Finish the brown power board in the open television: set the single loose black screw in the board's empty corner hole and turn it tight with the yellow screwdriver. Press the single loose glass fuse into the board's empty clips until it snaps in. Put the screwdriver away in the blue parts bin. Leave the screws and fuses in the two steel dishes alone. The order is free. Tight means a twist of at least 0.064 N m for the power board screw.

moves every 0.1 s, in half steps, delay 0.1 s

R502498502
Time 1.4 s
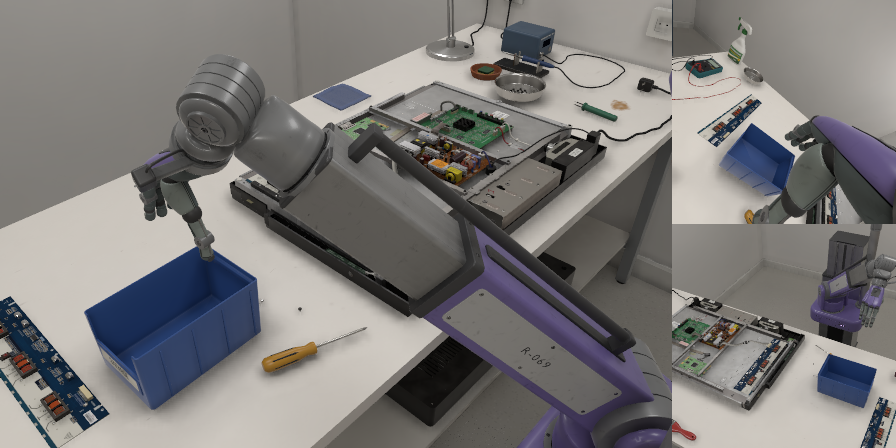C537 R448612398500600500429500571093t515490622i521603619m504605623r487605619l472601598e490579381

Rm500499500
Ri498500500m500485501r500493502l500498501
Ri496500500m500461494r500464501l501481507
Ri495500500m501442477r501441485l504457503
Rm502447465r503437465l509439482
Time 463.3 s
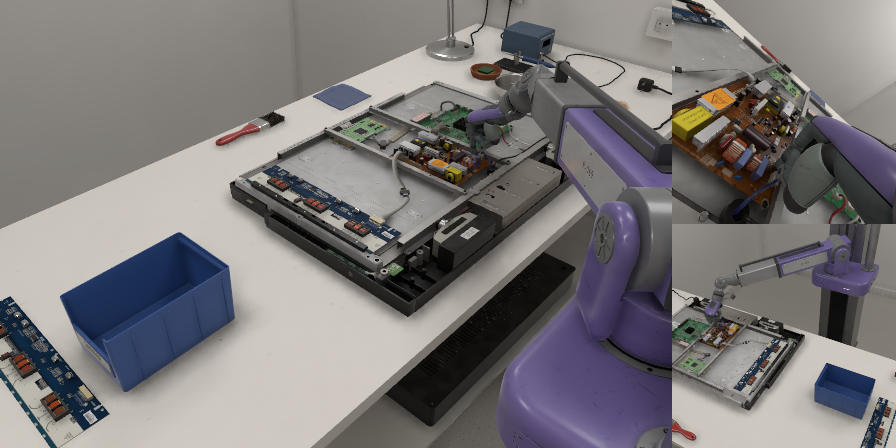C537 R578681563496600503429495570000t522545580i518550619m506536587r492531578l480532571e600628519

hold
hold
hold
hold
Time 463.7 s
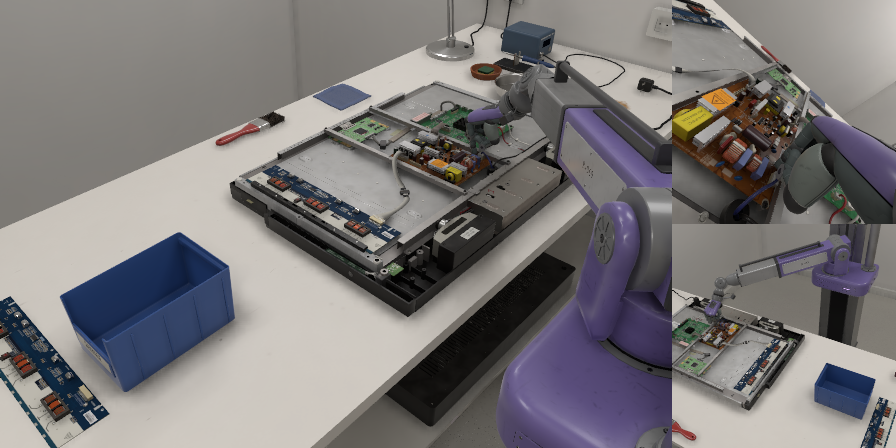C537 R578681563496600503429495570000t522545580i518550619m506536587r492531578l480532571e600628519

hold
hold
hold
hold
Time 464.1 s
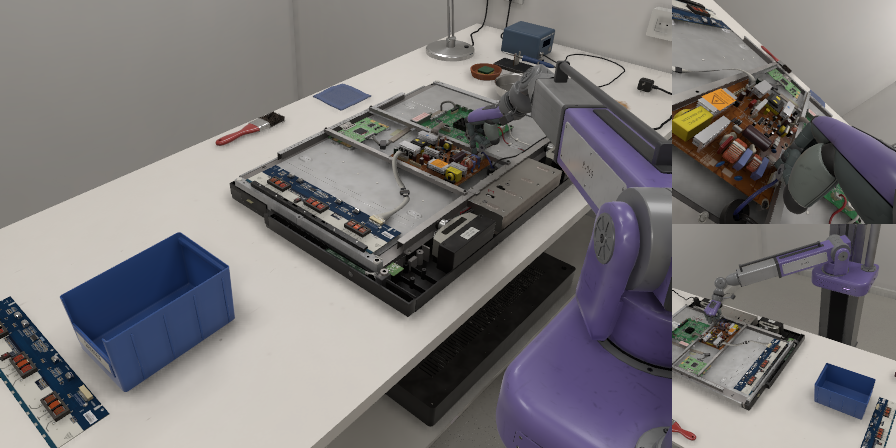C537 R578681563496600503429495570000t522545580i518550619m506536587r492531578l480532571e600628519

hold
hold
hold
hold
R498498498
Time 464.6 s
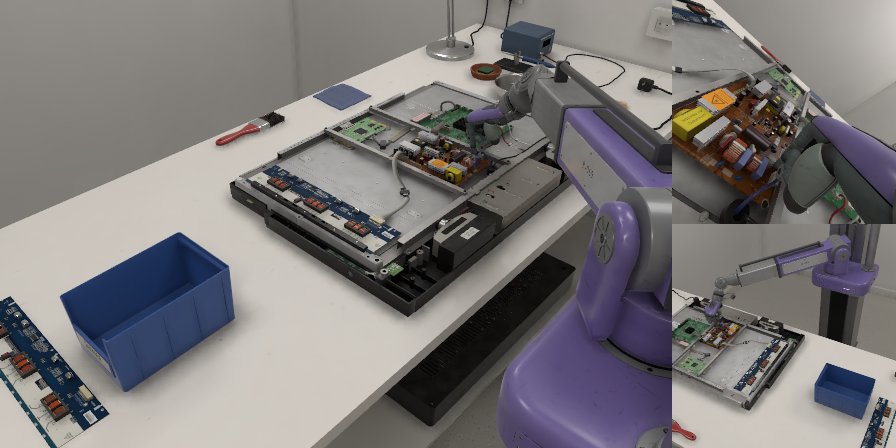C537 R578681563496600503429495570000t522545580i518550619m506536587r492531578l480532571e600628519

hold
R500498498
hold
hold
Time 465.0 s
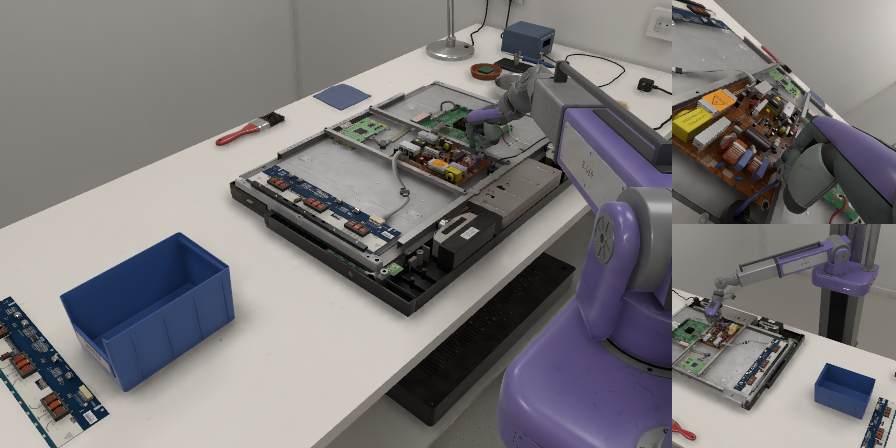C537 R578681562496600503429495570000t522545580i518550619m506536587r492531578l480532571e600628519

hold
R500496500
hold
R500496498
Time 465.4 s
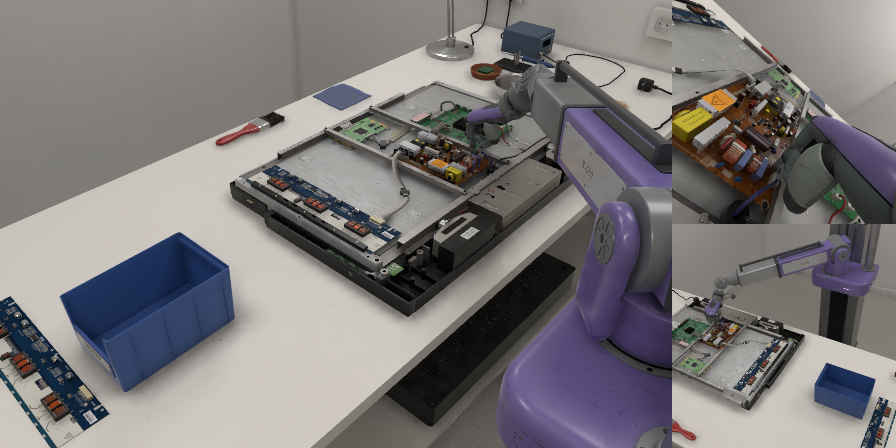C537 R578681563497600503429495570000t522545580i518550619m506536587r492531578l480532571e600628519

R500494498
hold
hold
hold
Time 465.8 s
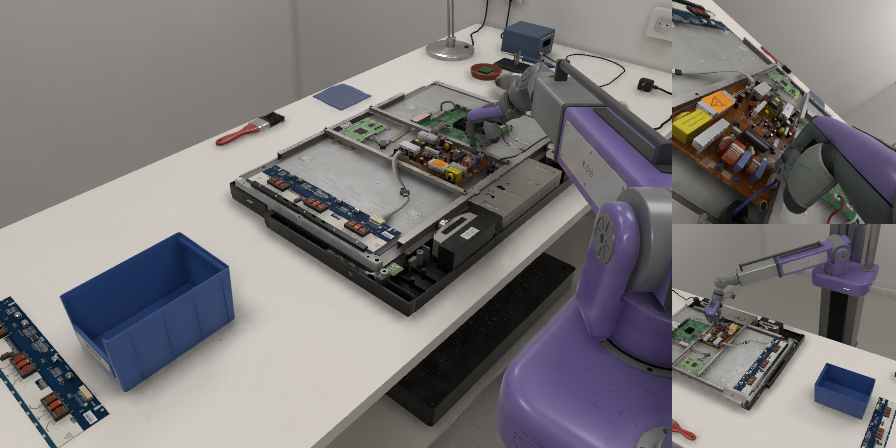C537 R578680563496600503429495570000t522545580i518550619m506536587r492531578l480532571e600627519

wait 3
R500498498502498502500
R497496497505498505500
R493494497508500509500
R491492498510500510500
R491494496513500512500
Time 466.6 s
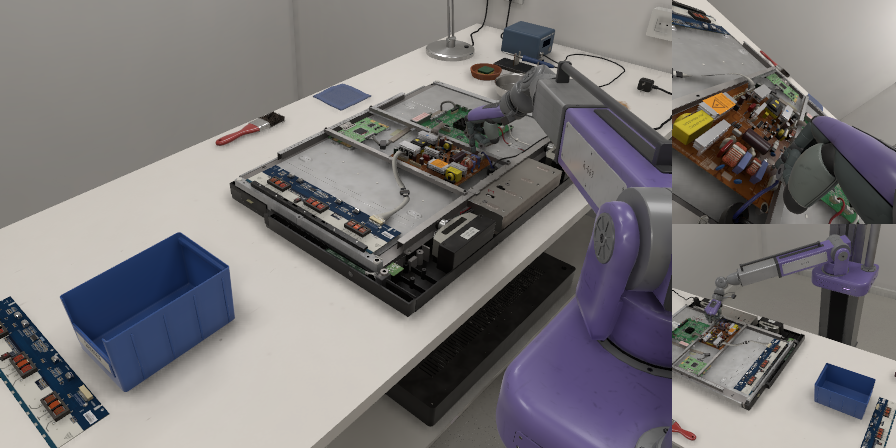C537 R576679563491599509429488569000t522545580i518550619m506536587r492531578l480532571e601628517

R492498493513500512500
R495502495510500510500
R495506497508500509500
R498508498506500507500
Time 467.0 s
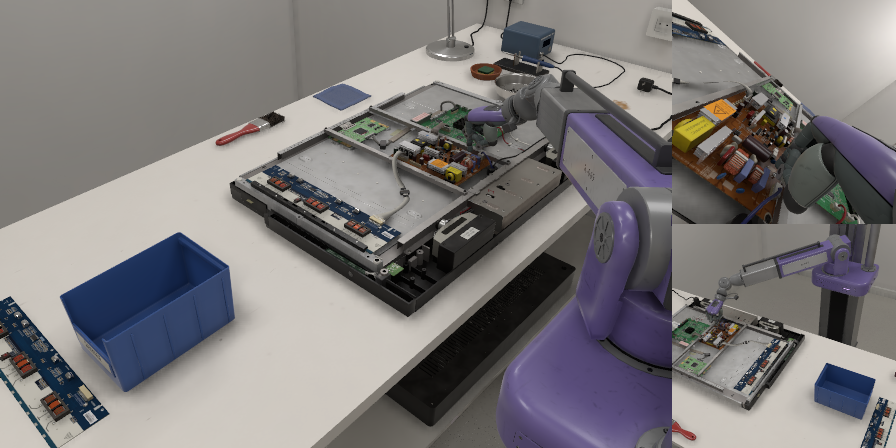C537 R574680562484597516430477568000t522545580i518550619m506536587r492531578l480532571e602632513

R498506498
hold
R500500498
hold
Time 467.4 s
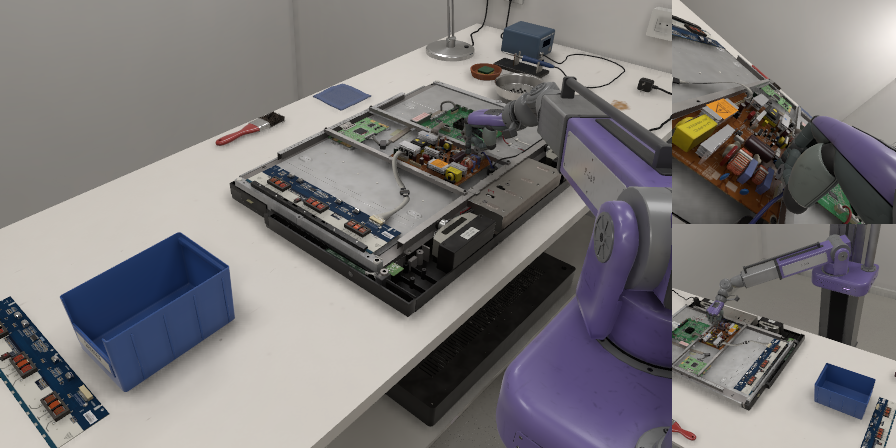C537 R574681562482597517431475568000t522545580i518550619m506536587r492531578l480532571e603633513

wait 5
R500500498
hold
R500500498
R500500500
R500502500
hold
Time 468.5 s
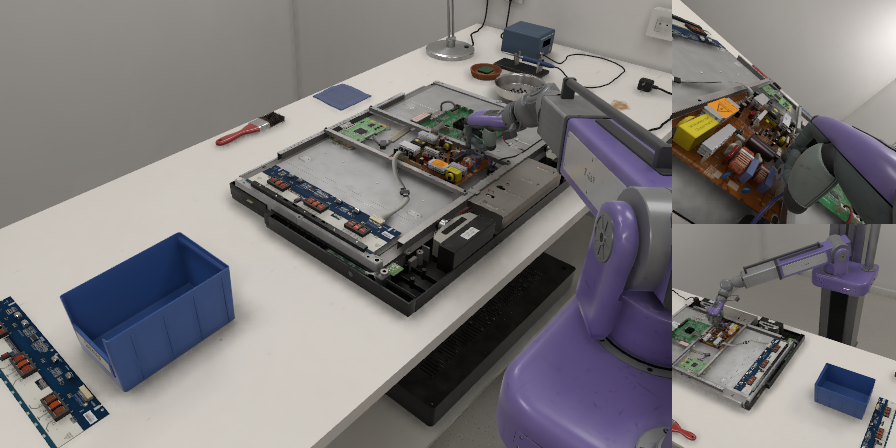C537 R574681562482597517431475568000t522545580i518550619m506536587r492531578l480532571e603634513

R500500498
R500500498
hold
R500500500
R500500498
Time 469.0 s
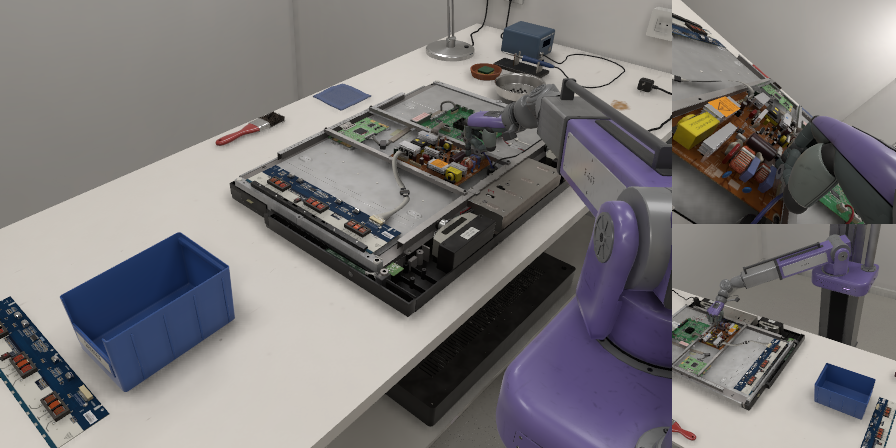C537 R574682562482597517431475568000t522545580i518550619m506536587r492531578l480532571e603634513

R500502498
hold
R500500500
hold
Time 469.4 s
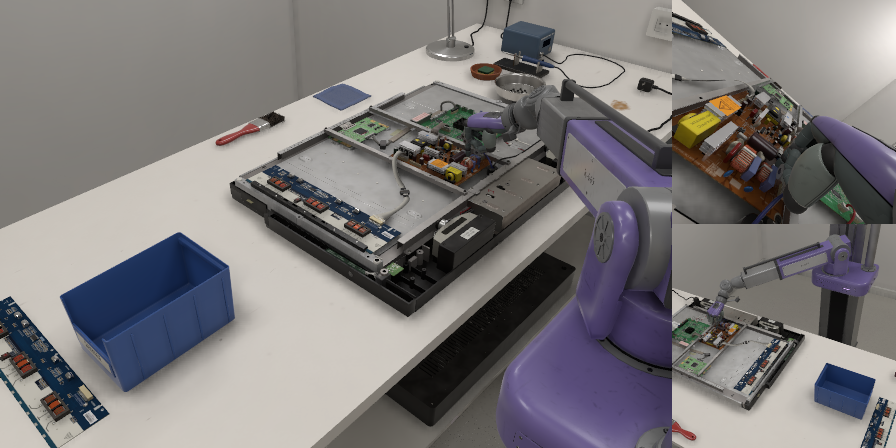C537 R574682562482597517431475568000t521545580i518549619m506536587r492531578l480532571e603635513

R500500498
Ri500501500
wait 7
R502500500
hold
R502500498
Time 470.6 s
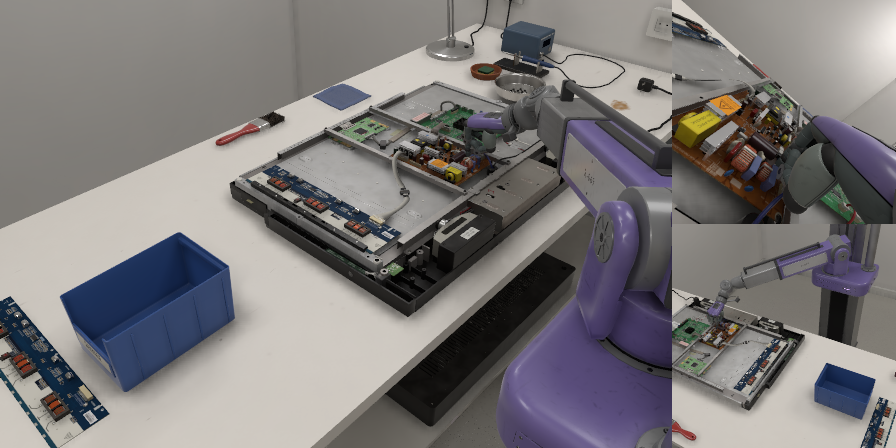C537 R574682562482597517431475568000t521545580i518550619m506536587r492531578l480532571e603635513

hold
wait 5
Ri500499500
R502500498
hold
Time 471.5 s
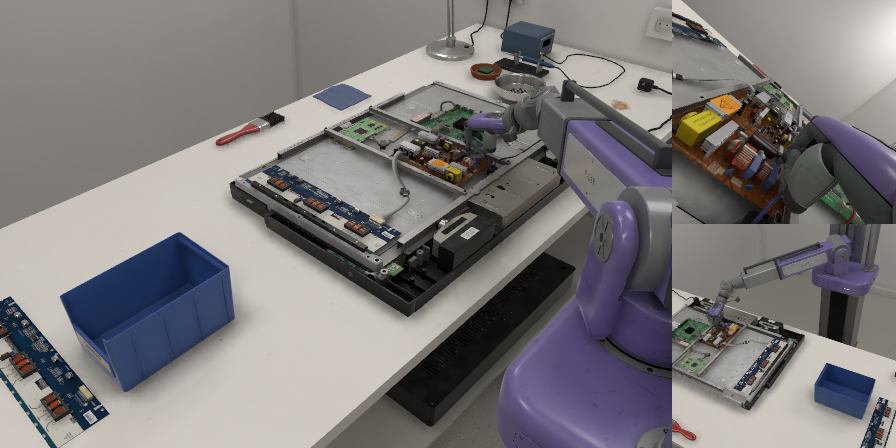C537 R574682562482597517431475568000t521545580i518551620m506536587r492531578l480532571e603635512

Ri500498499
R502498498
hold
R502498498i500497499
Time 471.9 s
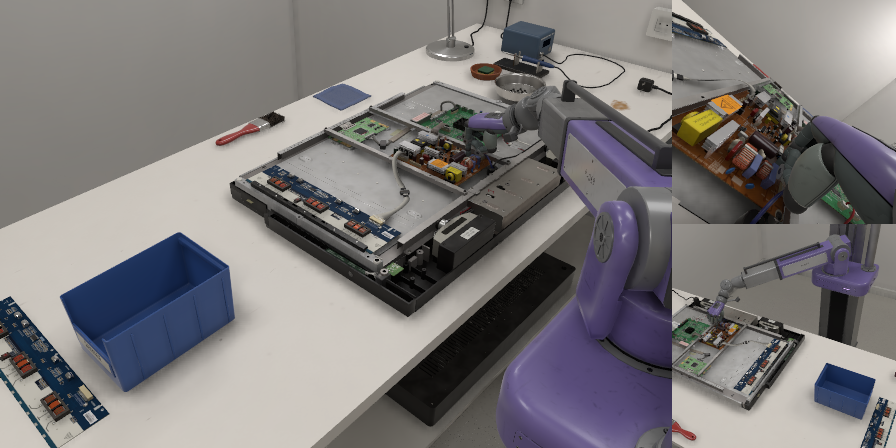C537 R575682561482597517431475568000t521545580i517551620m506536587r492531578l480532571e603635512

R502498498i500496499
hold
hold
hold
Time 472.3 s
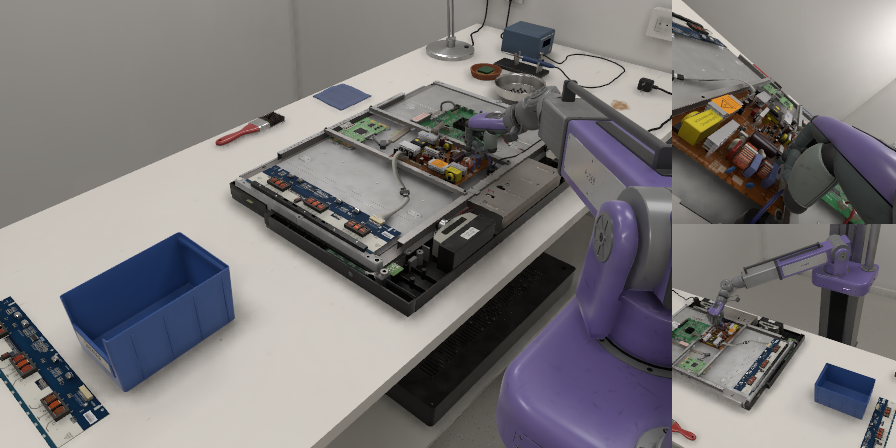C537 R575682561482597517431475568000t521545580i518550619m506536587r492531578l480532571e603635512

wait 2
R502498498498500498500
R502498498495500495500i500496499
R500498500495500495500
R500498500495500495500
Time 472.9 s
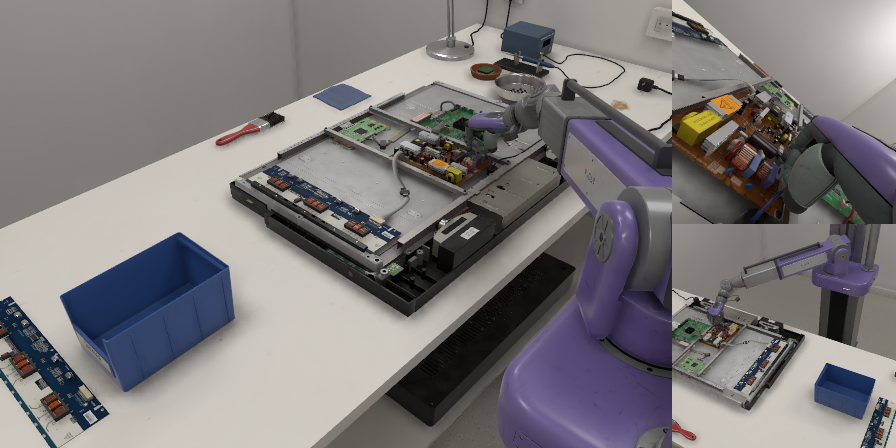C537 R575682561484598515430478568000t521545580i518550619m506536587r492531578l480532571e603634513

R500498500497500495500
R500498498497500495500
R500496498495500495500
R500496500495500495500
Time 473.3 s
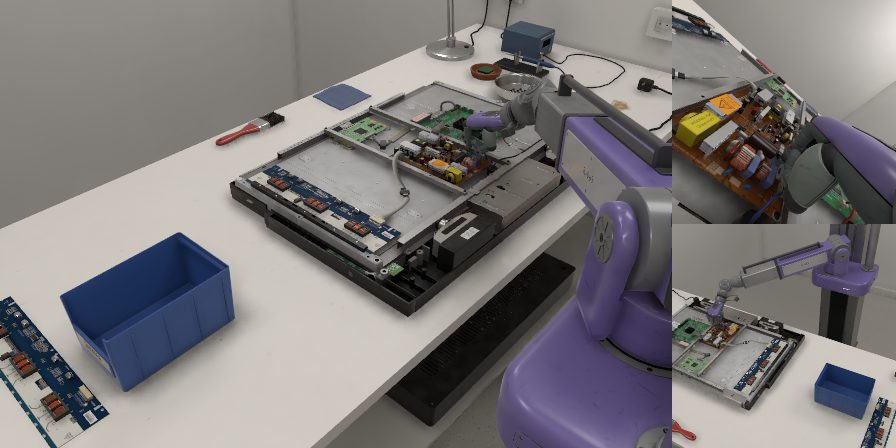C537 R575682561488599512430483569000t521545580i518550619m506536587r492531578l480532571e601632514

R500496500495500495500
R500498498495500495500
R500498498495500495500
R500498500497500495500
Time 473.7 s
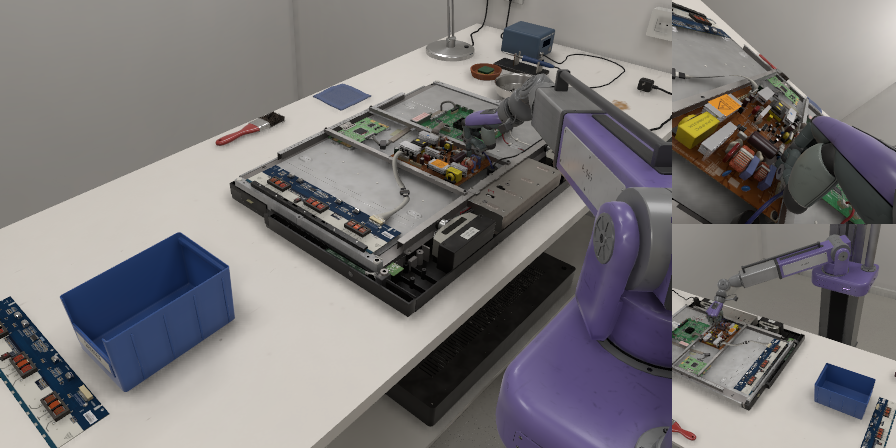C537 R575682561492599508429489570000t521545580i518550619m506536587r492531578l480532571e600630516

R502496500497500497500
R502498498
hold
hold
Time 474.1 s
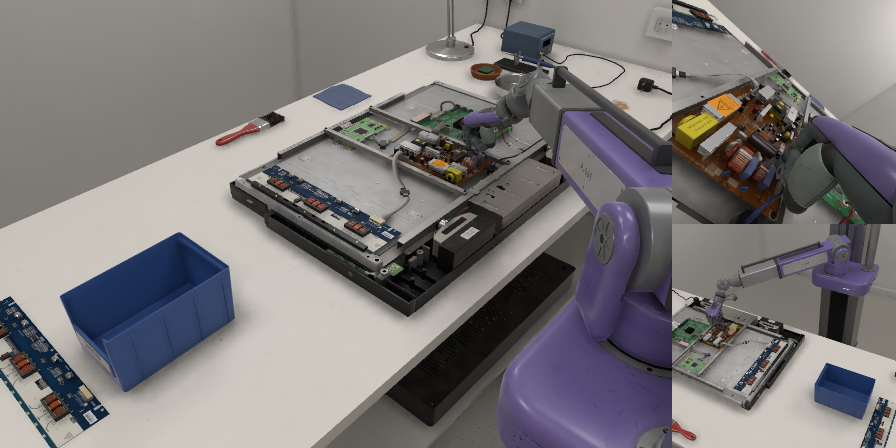C537 R575682561494600506429491570000t521545580i518549619m506536587r492531578l480532571e599630517

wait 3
R500498498
R498496500
hold
R498494500i500498499
R500490500
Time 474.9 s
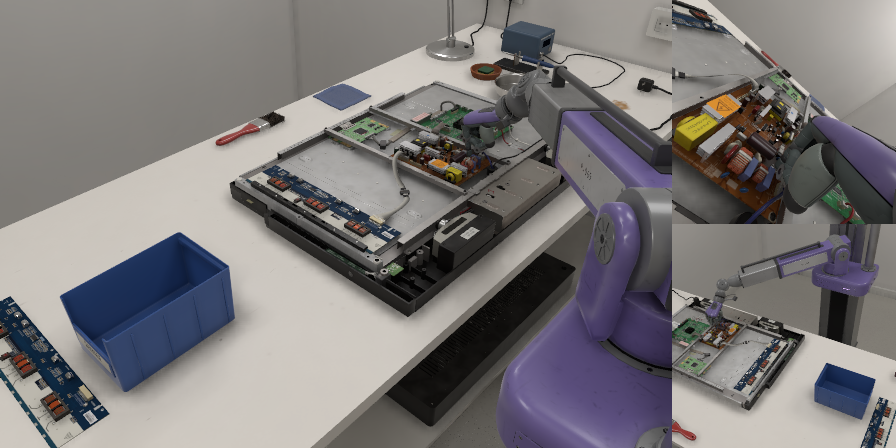C537 R575681562494600506429491570000t521545580i518548619m506536587r492531578l480532571e599629517

R500488498i499500500
R500486498500500498500i500501500
R500482498497500497500
R502474498495500495500i500501500
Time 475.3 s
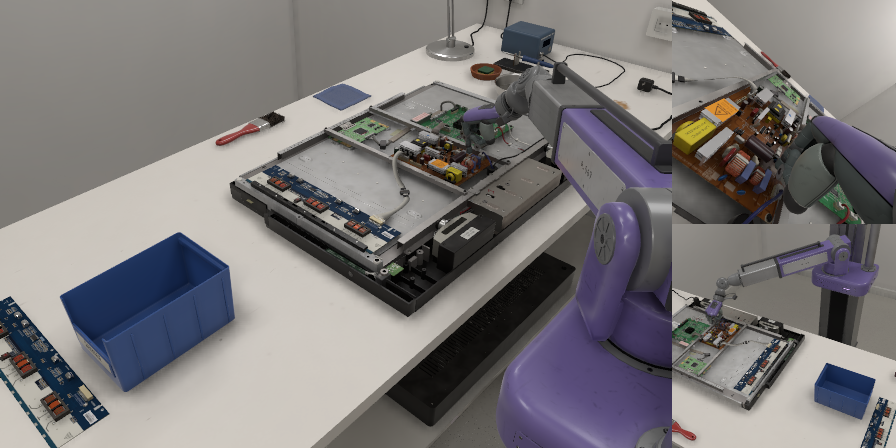C537 R575679561495600505429493570000t521545580i518549619m506536587r492531578l480532571e598627517

R501468496492500493500
R501466496492500491500
R499468496492500491500
R499474496494500493500
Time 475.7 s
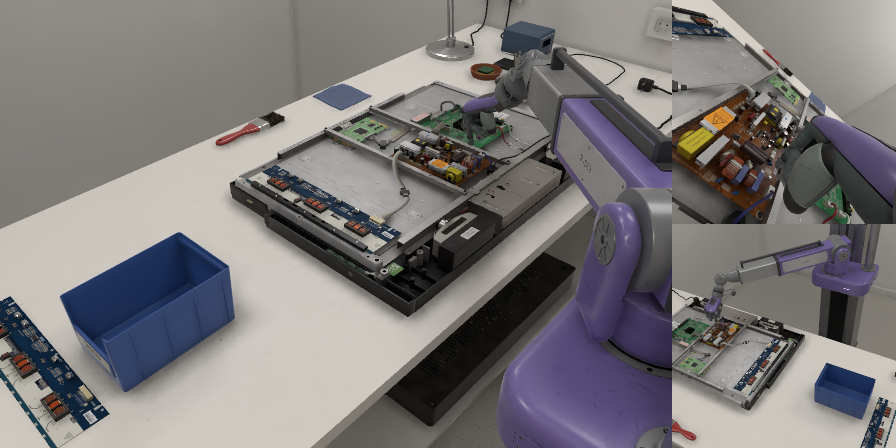C537 R575672561501600499429501570000t521545580i518550619m506536587r492531578l480532571e596619519

R500480498497500497500
R500488498498500498500
hold
hold
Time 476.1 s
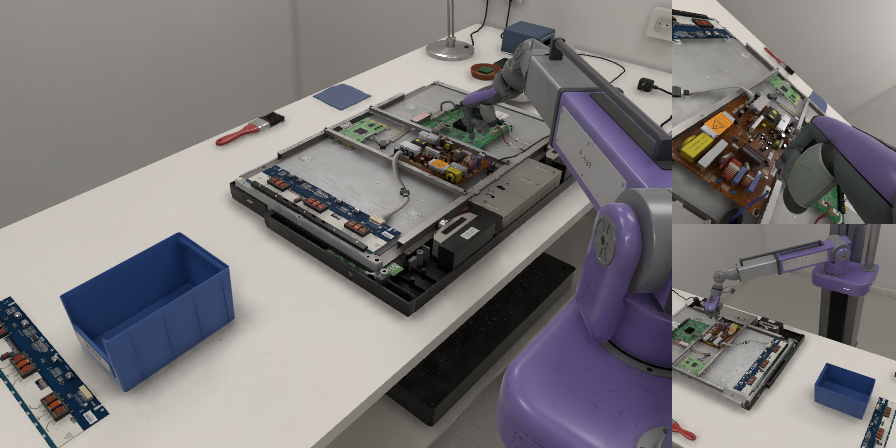C537 R575670560502600498429503570000t521545580i518550619m506536587r492531578l480532571e595616520

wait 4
Rt499500502i499503501
Rt498497513i498514503
Rt496479535i497534503
Rt494458540i498543500l501500500
Rt495447529i500539496
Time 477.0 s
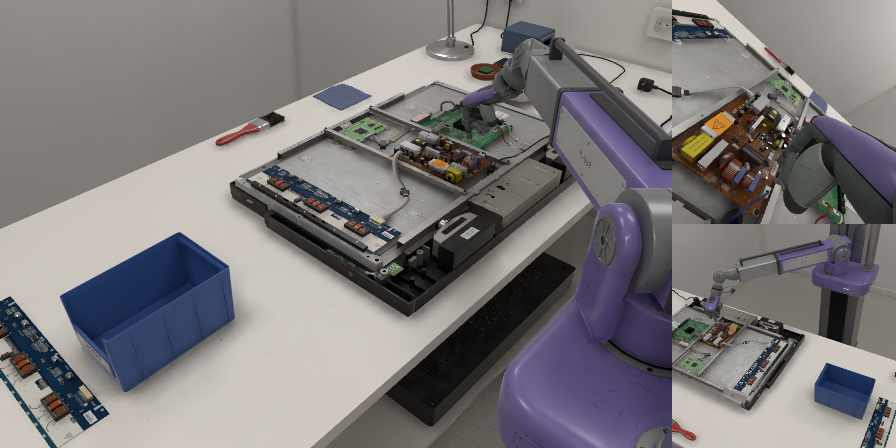C537 R575670560502600498429503570001t519538602i515571623m506536587r492531578l480532571e595616520

Rt497460511i501522496l502500500
Ri500511497l501500500
Ri500504499
hold
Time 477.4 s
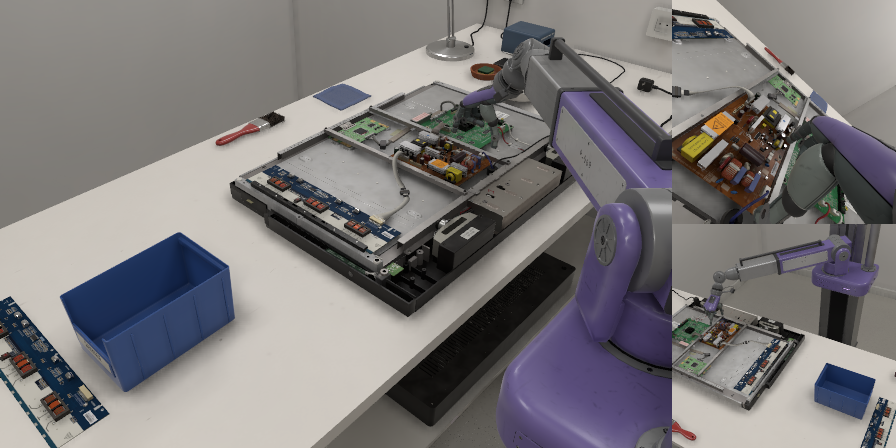C537 R575670560502600498429503570063t515491622i515602619m506536587r492531578l481532571e595616520

R502498498500508500500t500503500i500498501
R502498498500524498500t500505500i500496501
R502500498498536498500t500505500
R502498498498540498500t500504500i500497501
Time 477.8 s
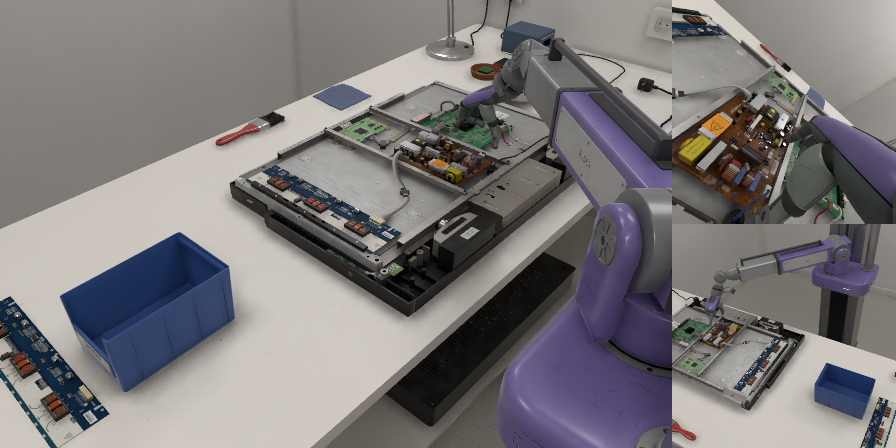C537 R575670560503600497437504578059t515494622i515600619m506536587r492531578l482532571e593616517

R502498498498538498500t500504500i500499500
R500498498500538498500t500505500
R500498500500538498500t500505500i500499501
R500498500498538498500t500505500i500501500
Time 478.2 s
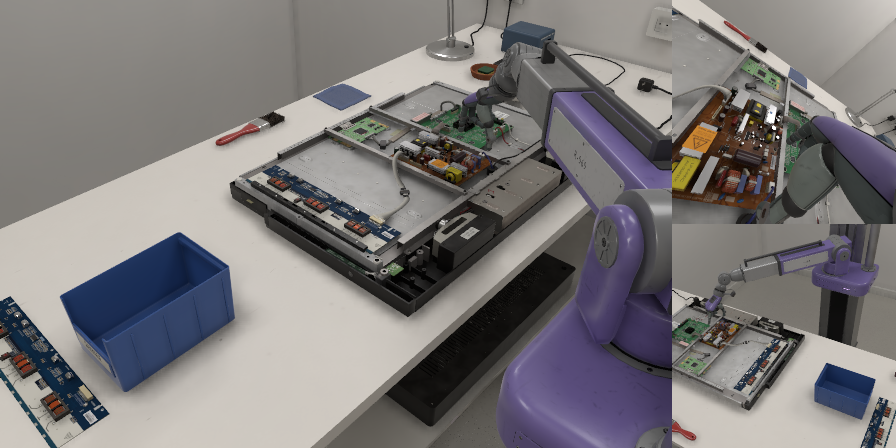C537 R575670560502600495462506592053t515499622i515599620m506536587r492531578l482532571e588616513

R500498498498538498500t500504500
R500498498498538498500t500504500i500498501
R500498500498538500500t500503500i500496501
R500498500498538500500t500503500i500496501
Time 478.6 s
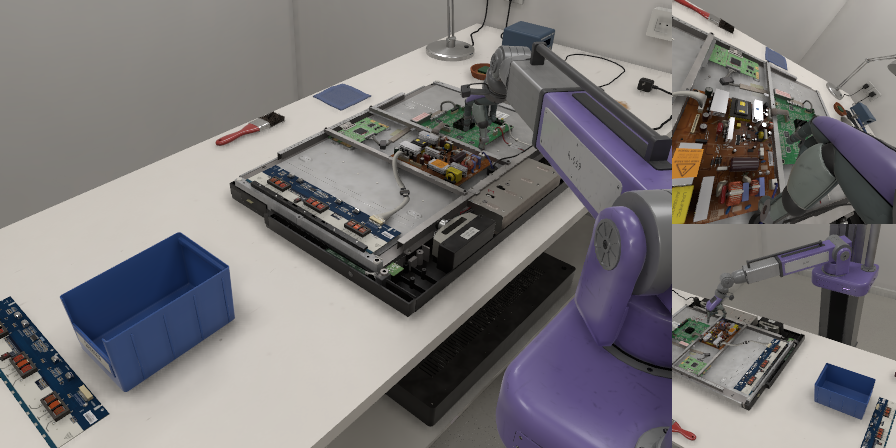C537 R575670560501600492489508599048t515504622i515598620m506536587r492531578l482532571e583615512

R500498498498538500500i500496501
R502498498498538498500t500502500
R502498500498538498500
R500498500498538500500t500502500i500497501
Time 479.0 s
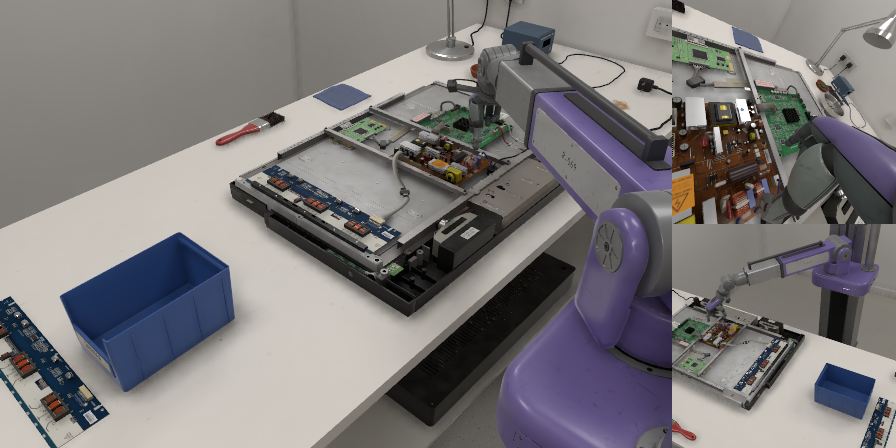C537 R575670560498600491517510598044t515506622i516594621m506536587r492531578l482532571e577615512

R500500498498538500500i500496501
R500498498498538500500i500496501
R500498498498538500500t500501500i500495501
R502498500497538503500i500495501
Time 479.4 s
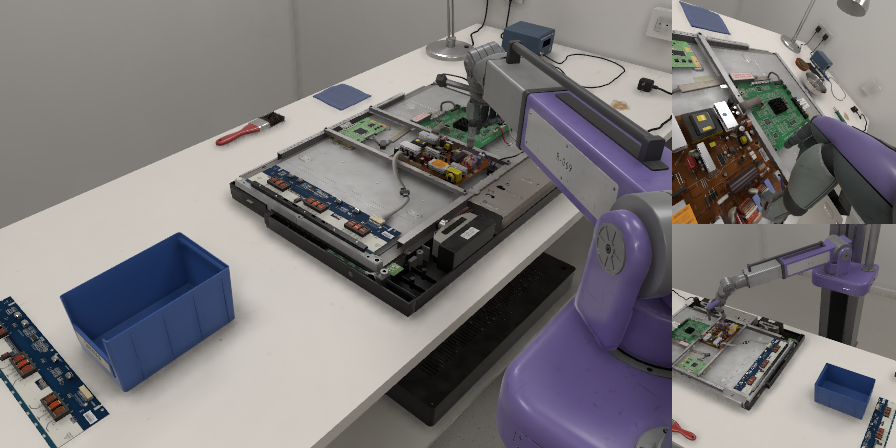C537 R575670560495599490544511589040t515508622i516590622m506536587r492531578l482532571e572615514

R502498500497536503500i499495501
R500498500498536500500t499501500i499496500
R500498498498538500500t499502500i499494500
R500498498498538502500t500502500i500495500
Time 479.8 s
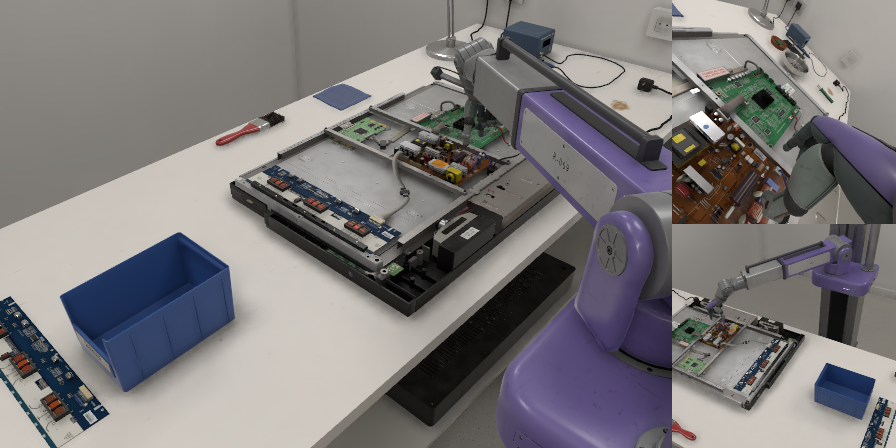C537 R575670560490599490569514571035t515509622i515583623m506536587r492531578l482532571e568614518

R502498498498538502500t500502500i500493500
R502500498498536500500t500503500i500493500
R502500498498536500500t500503500
R500498498498538502500t500504500i500495500
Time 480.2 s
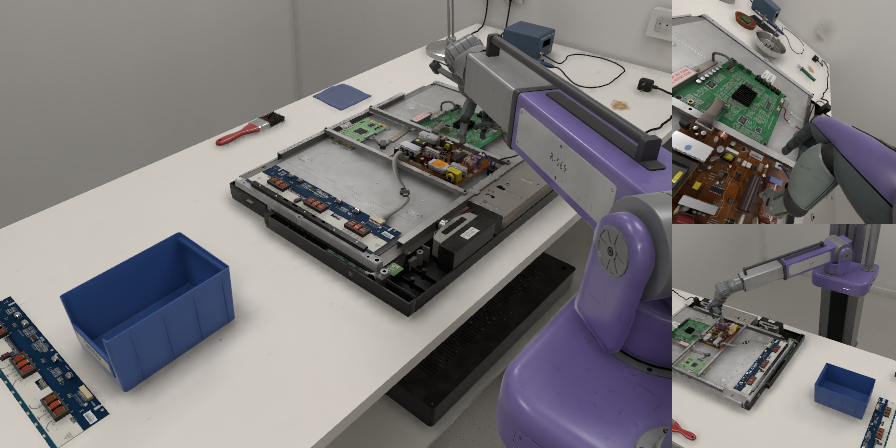C537 R575670560487599492584515552029t515512622i515576623m506536587r492531578l482532571e565614522

R500498498498538502500t500504500i500496500
R502498498498536502500t500504500i500496500
R502498498498536502500t500504500i500496500
R502498498498538502500t500504500i500496500
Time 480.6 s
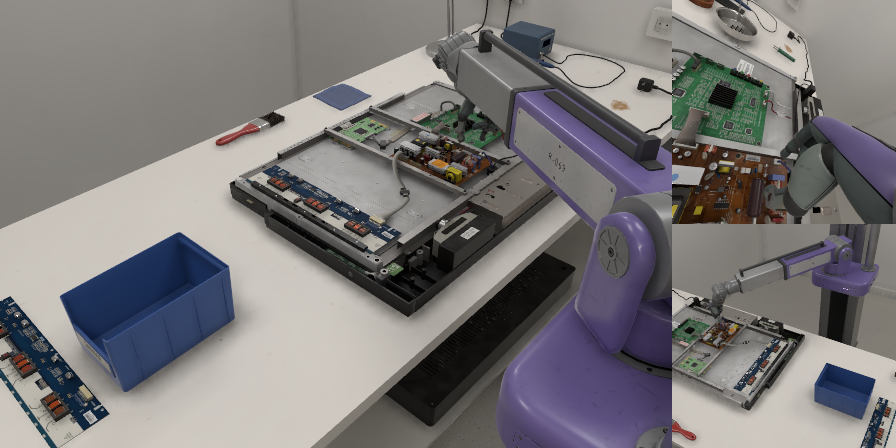C537 R575670560483599496595517526022t515517622i515571623m506536587r492531578l482532571e563614527

R500500498498538502500t500504500i500496500
R500504498499538504500t500505500i500496500
R500506498501538504500t500505500i500495500
R502506498500536502500t500505500i501495500
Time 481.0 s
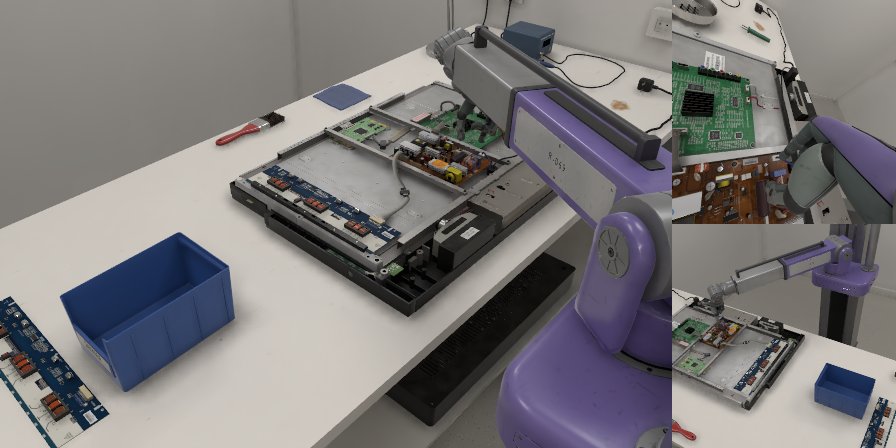C537 R575670560480598501598520498015t515521622i515566623m506536587r492531578l482532571e562614532

R502504498500538502500t500505500i501495500
R502504498500538502500t500506500i501495499
R500506498498538502500t500506500i500495499
R500506498501536504500t500506499
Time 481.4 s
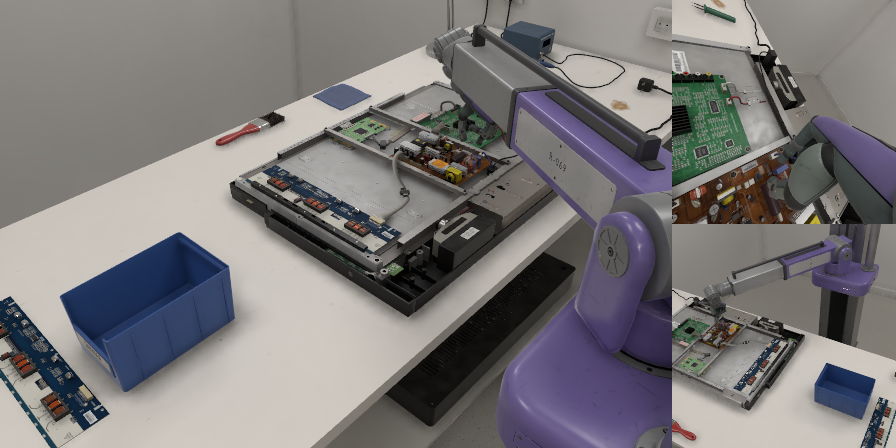C537 R575672560480598507593521471006t515527622i516560622m506536587r492531578l482532571e563615536

R500504498501536504500t500506500
R502504498500538502500t500505500
R500506498500538502500t500504500
R500506498500538502500
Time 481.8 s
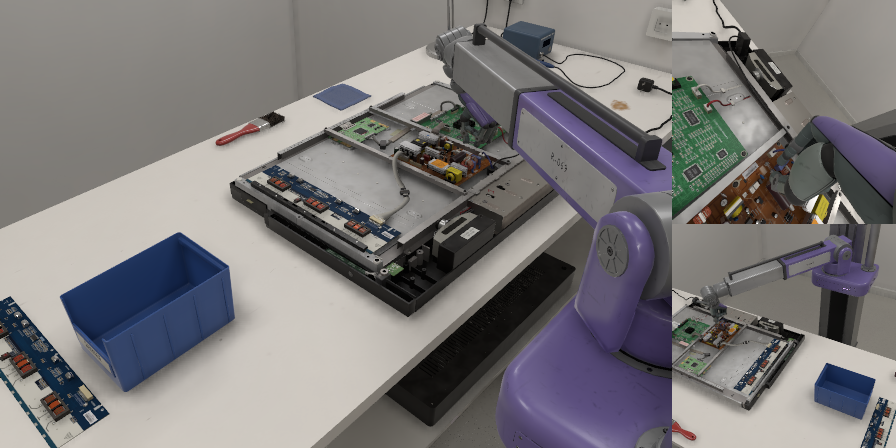C537 R575674560481597513581523447000t515534622i516557621m506536587r492531578l482532571e564616540

R502502498500530502500t500505498i501495499m500499498r500500498l501500498
Rt500501500i500501500m500500499r500500499l501500500
Rt500501500i500499500
R500498498t500501501i500503501m500501501
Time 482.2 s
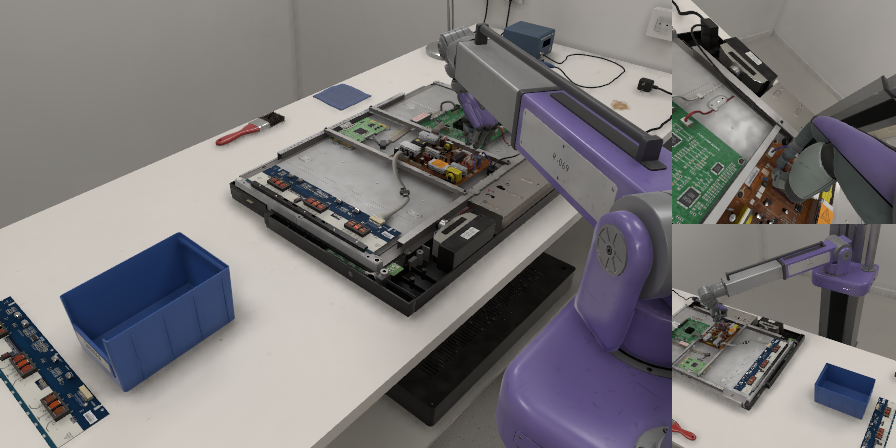C537 R575674560483597516571524434000t515537621i517556621m506536586r492531578l482532570e566617542

Ri500501500
Rt500501500
hold
hold
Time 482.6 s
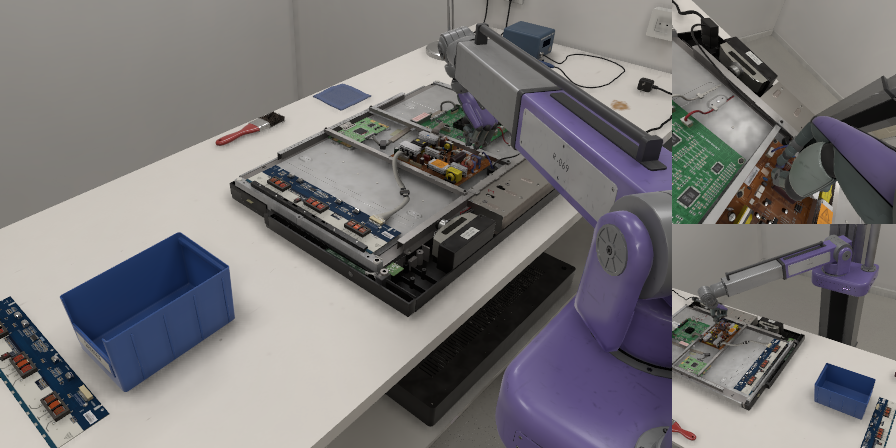C537 R575674560482597516571524434000t515538622i517557621m506537587r492531578l482532571e565617542

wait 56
R502504498500502498500
R502508498497504497500
R502510500495504495500
R502510500495504495500
